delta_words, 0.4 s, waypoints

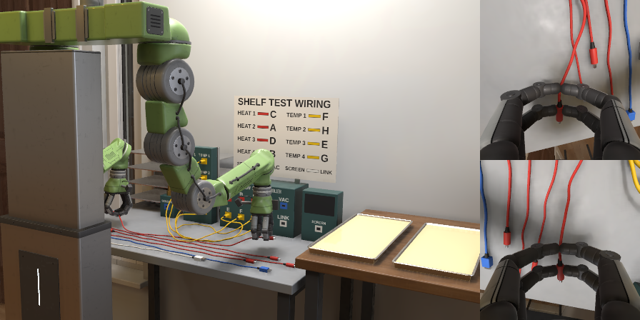R 79 508 1681, 2 100 -3, 23 2 97, 0, tips 18 -7 131, 18 7 130, -18 11 129, -18 -11 129. L -467 511 1988, -6 100 -2, -73 -6 -68, 0, tips 18 7 131, 18 -6 131, -18 -11 130, -18 10 130. Base. Camera 1351, 0 14 99, 100 -1 0

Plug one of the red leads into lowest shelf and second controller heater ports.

R left 37 up 36 away 72 ccw 25 tipright 2t500509494i500486491m500487493r500513493 L right 80 up 16 near 4 tipaway 3 cw 25 tipright 1t500490494i500514490m500513493r500487493 B500500500
